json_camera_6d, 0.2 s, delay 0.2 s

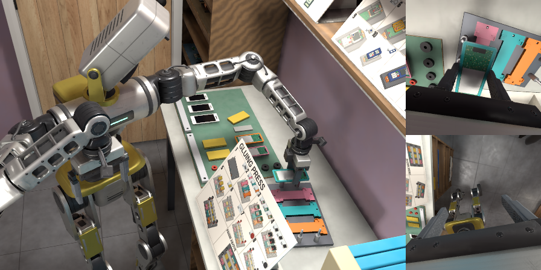R -241 124 1040, -5 75 66, -78 38 -49, 110. L 316 138 1526, -6 75 66, 13 66 -74, 57. Base. Camera 1211, 5 -75 -66
{"right": {"position": [-0.241, 0.124, 1.040], "rotation": [0.621, 0.542, -0.566, -0.782, 0.380, -0.494], "gripper": 0.110}, "left": {"position": [0.316, 0.138, 1.526], "rotation": [0.990, -0.046, 0.136, 0.132, 0.663, -0.737], "gripper": 0.057}, "base": [0.000, 0.000, 0.000]}

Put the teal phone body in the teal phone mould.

{"right": {"position": [-0.241, 0.124, 1.040], "rotation": [0.621, 0.542, -0.566, -0.782, 0.381, -0.494], "gripper": 0.110}, "left": {"position": [0.344, 0.216, 1.487], "rotation": [0.994, -0.028, 0.109, 0.101, 0.659, -0.745], "gripper": 0.048}, "base": [0.000, 0.000, 0.000]}
